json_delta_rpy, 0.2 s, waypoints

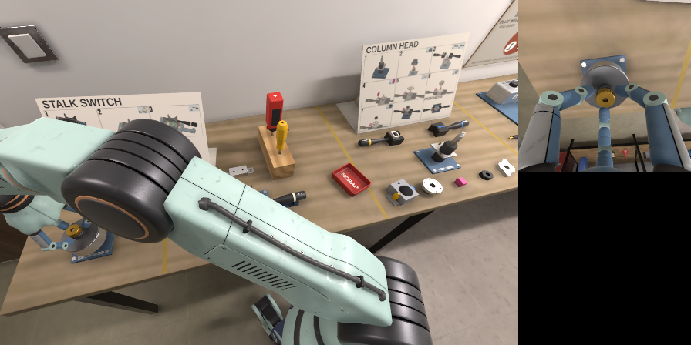R 457 439 945, 0 0 -100, -84 -55 0, 37, tips 0 -27 146, 23 13 147, -23 13 147. Base. Head -33 54. Camera 36 170 1466, 49 -32 -81, -55 -84 0

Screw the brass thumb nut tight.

{"arm": {"position": {"x": -0.2, "y": -0.1, "z": 0.0}, "grip": 0.25, "thumb": {"thumb_x": 0.0, "thumb_y": 2.5, "thumb_z": 0.0}, "index": {"index_x": -2.0, "index_y": -1.6, "index_z": 0.0}, "middle": {"middle_x": 2.7, "middle_y": -1.1, "middle_z": -0.1}}, "base": {"forward": -0.1, "left": -0.1, "turn_left": 0.0}, "head": {"pan": 0.2, "tilt": 0.0}}
